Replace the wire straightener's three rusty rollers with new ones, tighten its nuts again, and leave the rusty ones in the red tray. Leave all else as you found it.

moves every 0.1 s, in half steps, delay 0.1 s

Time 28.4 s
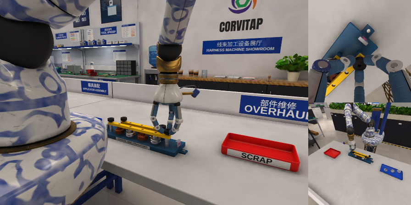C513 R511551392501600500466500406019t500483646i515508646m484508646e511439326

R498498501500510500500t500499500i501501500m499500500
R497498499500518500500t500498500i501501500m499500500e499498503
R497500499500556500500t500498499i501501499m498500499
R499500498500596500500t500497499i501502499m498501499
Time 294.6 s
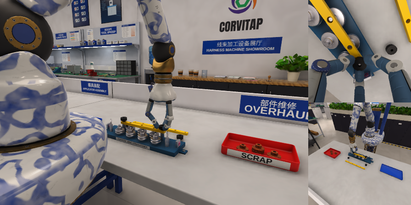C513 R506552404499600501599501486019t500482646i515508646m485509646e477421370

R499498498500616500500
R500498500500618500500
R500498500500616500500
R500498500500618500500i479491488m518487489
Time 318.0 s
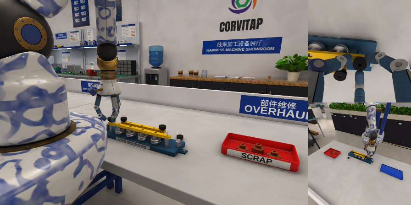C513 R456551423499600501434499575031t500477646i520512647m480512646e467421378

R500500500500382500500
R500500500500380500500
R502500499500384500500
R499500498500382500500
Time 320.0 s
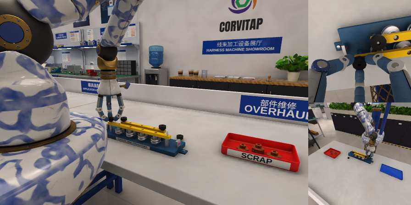C513 R457551423500600500533500406023t500481647i517510648m484510646e494435373

R500500500500554500500t500504499i495497498m502498499
R500500500500596500500t500510496i487492494m509494495
R500500500500616500500t500514494i482490491m514490491e467476504
R500500500500618500500t500515493i482490490m516489490
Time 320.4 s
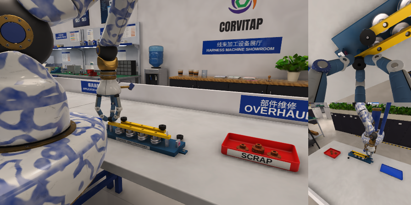C513 R457551423500600500484500401020t500481647i515509646m486510646e490432374

R500498500500620500500t500516492i481489489m517488489
R500498500500620500500t500517492i481488488m518487488
R500498500500618500500
R500498500500620500500
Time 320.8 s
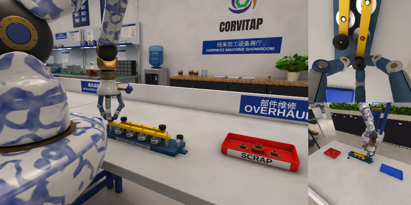C513 R456551423500600500413500451018t500482646i514509646m486510646e482427375

R500498500500618500500
R502498499500620500500
R502498499500620500500
R502498499500620500500
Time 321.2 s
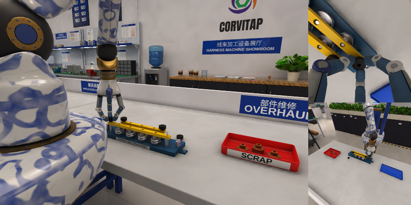C513 R456551423500600500407500538018t500482646i514509646m486510646e472423377

R502498499500618500500
R502498499500618500500
R501498497500620500500
R501498497501620502500
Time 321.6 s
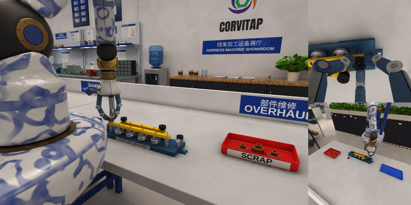C513 R456551424500600500472500596018t500482646i514509646m486510646e464421378

R501498497501618502500
R501498497498620501500
R501498497498618501500i481487488m517486489
R499498498500618500500
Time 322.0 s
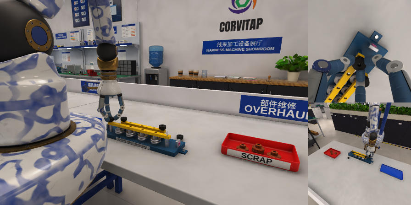C513 R456551424499600500558500582018t500482646i514509646m486510646e456420379

R499498498500618500500
R499498498500620500500
R499498498500620500500e470500505
R499498498500618500500
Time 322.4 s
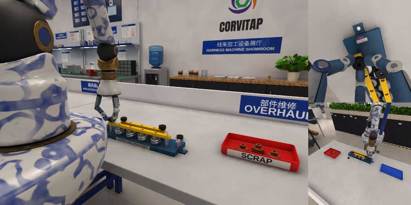C513 R456551423499600501600501506018t500482646i514509646m486510646e448420381

R499498498498618501500
R499498498498618501500
R497498499500618500500
R497500499500618500500
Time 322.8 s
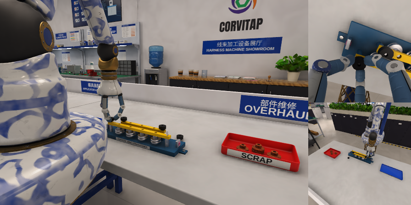C513 R456552423499600500567501426018t500482646i514509646m486510646e442420382

R497500499500620500500
R498498501499612498500
R498498501499570498500t499516492i481487488m516486489
R500498500500526500500
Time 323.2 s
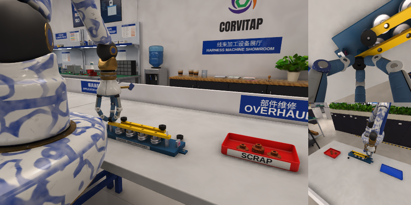C513 R456552423499600500491500400018t500482646i514509646m486510646e433422383

hold
hold
R498498501500494500500t499511495i488491493m510490494
R498498501500492500500t500504498i496497498m504497498
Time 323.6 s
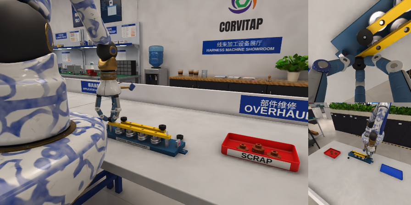C513 R456552423499600500486500401018t500482646i514509646m486509646e432422383

R500498500500490500500t500499500i501500500m500501500
R500500500500482500500t500499500i501500500m499501500
R500500500500444500500t500498500i501500500m499501500
R500500500500404500500t500498500i502500500m498501500
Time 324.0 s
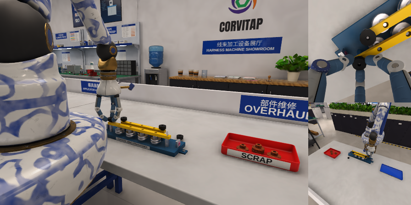C513 R456552423499600500500500400022t500480647i516511647m484510646e433422383

R500500500500386500500t500496499i503500499m497502499
R500498500500380500500t500497500
R500498500500382500500t500499500i502501500m498501500
R500500500500382500500
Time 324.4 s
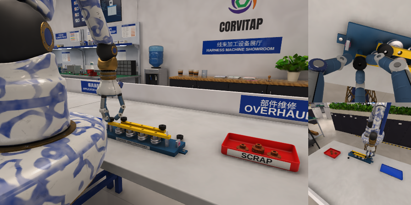C513 R456551423499600500576501435028t500476646i518511646m482512646e440421382

R500500500500382500500i501501500
R500500500500382500500i501500500m499500500
R500498500500384500500i501500500
R502498499500382500500
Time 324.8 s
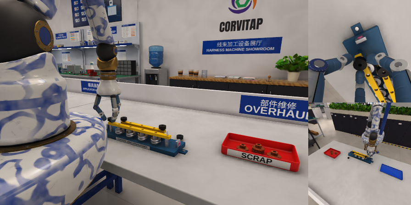C513 R456551423500600500599500517030t500477647i519512646m481512646e447420381

R502500499500382500500t500499500e543500494
R500500500500382500500i501500500
R500500500500382500500
R499500498500382500500
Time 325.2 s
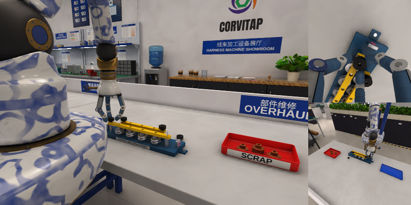C513 R456551423500600501548500588031t500476647i520512646m480512646e455420380

R500500500500384500500
R500500500500382500500
R500500500500384500500
R500500500499382498500
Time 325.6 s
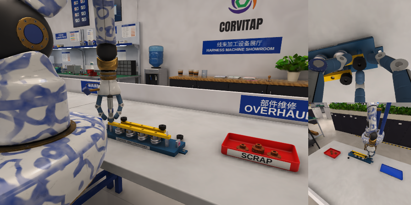C513 R456551423500600501462499593031t500476647i520512646m480512646e463421378

R500500500499382498500
R500500500500382500500
R500500500500382500500
R502500499500380500500
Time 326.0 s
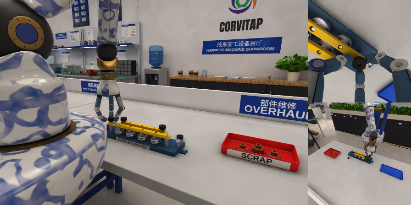C513 R456551423500600501404500529031t500476647i520512646m480512646e471423377

R500500500500382500500
R500500500500384500500
R499500498500382500500
R499500498500380500500
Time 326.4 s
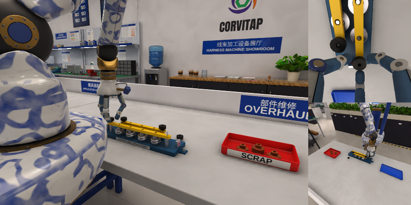C513 R456551423500600500417500444031t500476647i520512646m480512646e480426376

R500498500500380500500e547528492
R500500500500382500500
R502500499500384500500
R500500500500390500500
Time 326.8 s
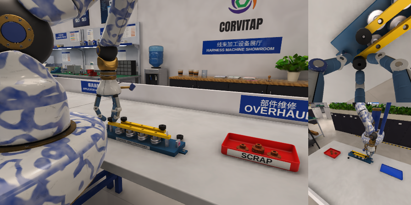C513 R457551423500600500492500400031t500476647i520512646m480512646e490432374

R500500500500432500500
R500500500500476500500
hold
hold
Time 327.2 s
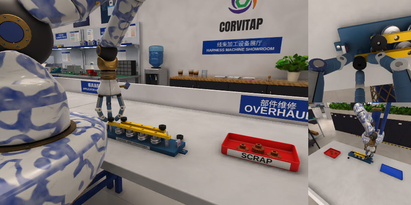C513 R457551423500600500534500406031t500476647i520512646m480512646e494436373

R500500500500500500500t500503500i498499500m501499500
R500500500500496500500t500505500i496498500m503497500
R500500500500500500500t500505500
R502500499500504500500t500505500i496498500m503498500
R502500499500506500500t500501500i496498500m503498500
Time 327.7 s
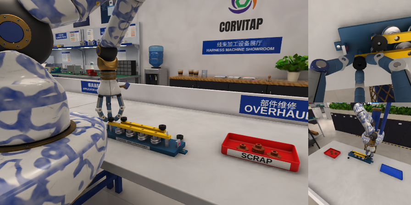C513 R457551423500600500534500406025t500480647i518510646m482510646e494436374

R500500500500514500500i496498500m503498500
R499500498500554500500t500502499i499499499m501500500
R499500498500596500500t500509497i492496496m507496497
R499500498500614500500t500514494i485493492m513492493
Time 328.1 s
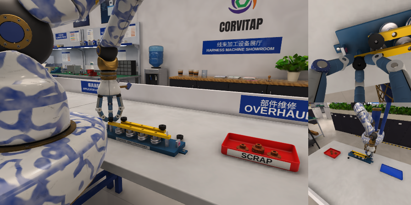C513 R457551423500600500515500401022t500480647i517508647m484510647e492434374

R500500500500618500500t500518491i478490487m518488488e464476504
R500498500500620500500
R500498500500620500500
R498498501500620500500t500516492i480490488
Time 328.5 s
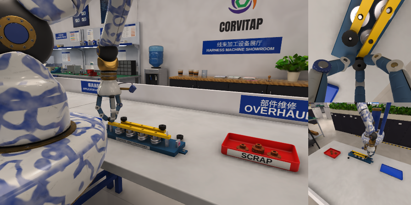C513 R457551423500600500434500425019t500483646i515508646m485509646e484429375

R500498500500620500500m517488489
R500498500500620500500
R500498500500620500500
R500498500500620500500
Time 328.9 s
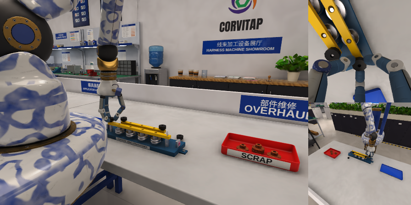C513 R456552423500600500400500505019t500483646i515508646m485510646e475424376

R500498500500620500500
R500498500500620500500i480491489m517487489
R500498500500620500500
R500498500500618500500
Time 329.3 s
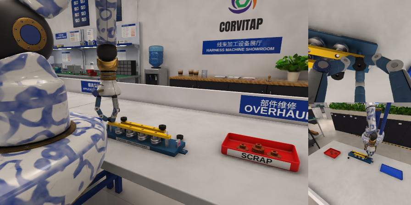C513 R456552423500600500442500581019t500483646i515508646m485510646e466422378

R502498499500618500500
R502498499500620500500
R502498499500620500500i479491488
R502498499501620502500
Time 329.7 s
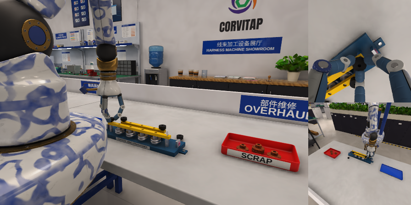C513 R456552423500600500527500596019t500483646i515508646m485509646e458420380

R502498499500618500500e473496503
R501498497500618500500
R501498497500620500500
R501498497500620500500
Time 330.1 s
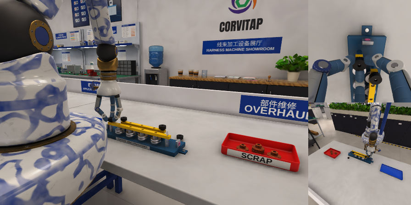C513 R456552424499600500592500539019t500483646i515509646m485509646e451420381

R501498497500618500500
R501498497500618500500
R499498498498620501500
R499498498500620500500
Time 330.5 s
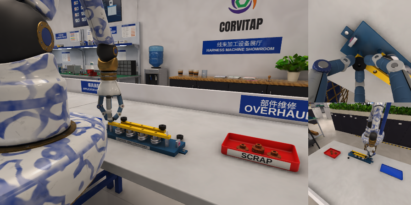C513 R456552424499600501588501452019t500483646i515509646m485509646e443420382

R499498498500618500500
R499498498500618500500t500515493m518486488
R499498498500610500500
R497498499500568500500
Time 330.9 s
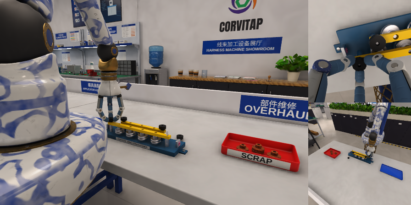C513 R456552423499600500517501402019t500483646i515509646m485509646e435422383

R497498499500524500500
hold
hold
R497498499500496500500t500512495i484493492m514490492
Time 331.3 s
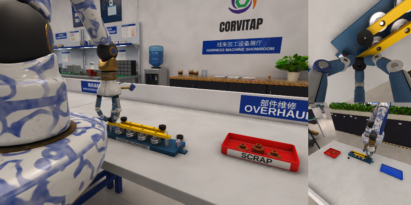C513 R456552423499600501486501401019t500483646i515509646m485509646e432423384

R497498499500492500500t500504499i494498498m505496498
R498498501498488501500t500499500i501500500m499500500
R498498501498480501500i501501500m499501500
R497500499500442500500t500498499i501501499m499501499
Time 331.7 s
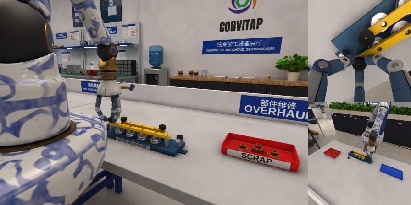C513 R456552423499600500491500400022t500481647i516510647m483509646e432423384

R499500498500404500500t500498499i501501499m498501499
R502500499500386500500t500497500i502501500m497502500
R500498500500382500500i502501500m498501500
R500498500500384500500t500498500
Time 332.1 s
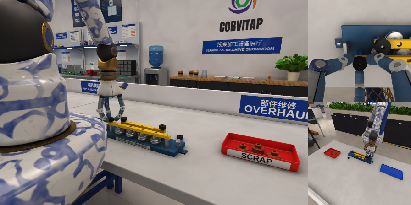C513 R456552423499600500558501419027t500478646i518511646m481511646e438421383

R502500499500386500500e543494494
R502500499500384500500i501500500m499501501
R500500500500384500500
R500498500500384500500i501500500
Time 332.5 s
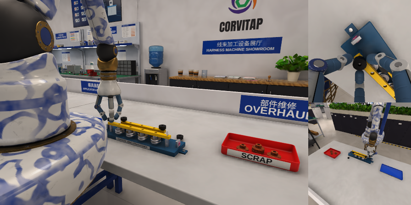C513 R456552423500600500600500492029t500477646i519512646m481511646e446420381

R500498500500384500500
R500500500500386500500
R500500500500384500500
R500500500500384500500
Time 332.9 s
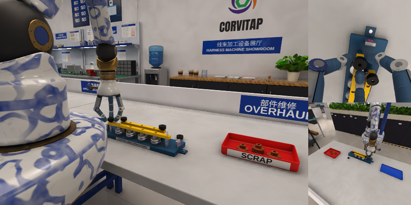C513 R456552423500600500570500571030t500477646i520512646m480512647e453420380

R502500499498384501500
R500500500498384501500
R500500500500384500500
R500500500500384500500
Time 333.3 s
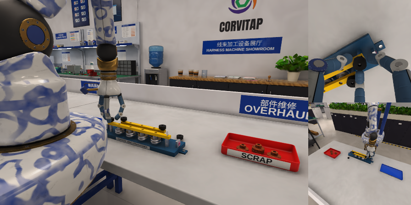C513 R456552423500600500490500600030t500477646i520512646m480512647e461421379

R500500500500386500500
R500500500500386500500
R499500498500384500500
R499500498500384500500
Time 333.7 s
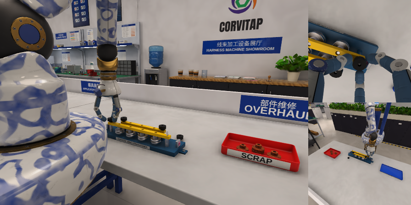C513 R456552423500600500418500557030t500477646i520512646m480512647e468422378

R500500500500384500500
R502500499500384500500e547518492
R502500499500384500500
R500500500500384500500
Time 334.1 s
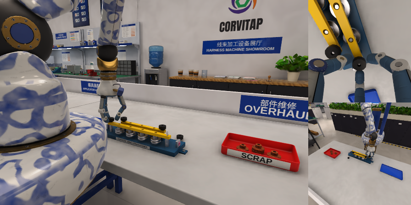C513 R457552423500600500404500473030t500477646i520512646m480512647e477425376

R498500501500384500500
R500500500500384500500
R500500500500386500500
R500500500500384500500
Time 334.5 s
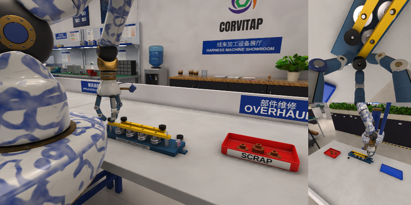C513 R457551423500600500458500409030t500477646i520512646m480512647e486430375

R500500500500392500500
R502500499500432500500
R500500500501476502500
hold
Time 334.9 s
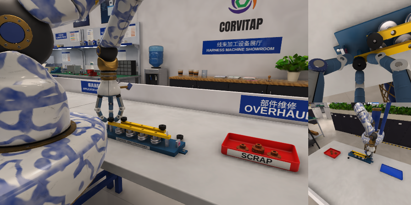C513 R457551423500600500519500402030t500477646i520512646m480512647e493435374

R500500500500500500500
Rt500502500i498499500m502498500
R500498500500498500500t500504500i496498500m504497500
R499498498500496500500t500504500
R499500498500500500500t500504500i496498500m505498500
